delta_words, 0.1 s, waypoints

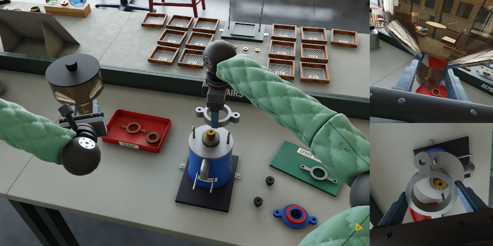R 73 738 745, 1 100 0, -24 1 -97, 83. L -300 645 692, -19 16 97, 98 0 20, 47. Base. Camera 1016, -3 72 69, 100 4 0

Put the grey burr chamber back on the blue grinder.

R left 21 down 23 near 13 tipleft 1 close 10 L near 1 tipaway 0 close 10 B500500500
